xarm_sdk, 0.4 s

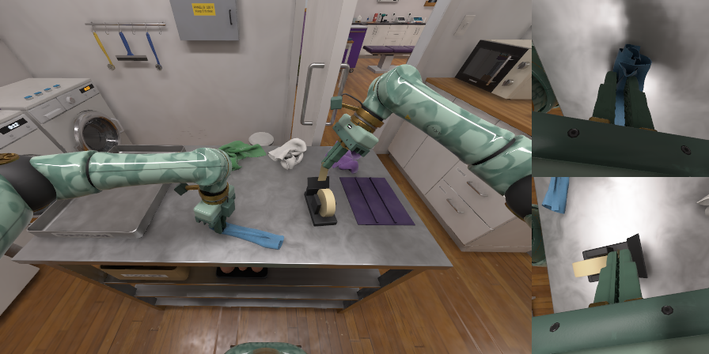R 534 -169 160, -10 47 -88, 99 8 -7, 2. L 421 130 17, -13 5 -99, 92 -36 -14, 11. Base. Head 0 45. Camera 163 0 477, 71 0 -71, 0 -100 0
right.set_servo_cartesian([533.9, -169.1, 160.2, -175.6, -28.3, 92.4])
right.set_gripper_position(12)
left.set_servo_cartesian([420.7, 130.2, 17.4, -171.9, 0.0, 68.5])
left.set_gripper_position(82)
base.move(0.0, 0.0, 0.0)
head.move(0.0, 45.0)

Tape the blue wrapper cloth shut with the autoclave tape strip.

right.set_servo_cartesian([532.9, -169.1, 169.9, -175.6, -28.3, 92.4])
right.set_gripper_position(21)
left.set_servo_cartesian([420.6, 130.3, 16.2, -171.9, 0.0, 68.5])
head.move(-0.1, 45.0)
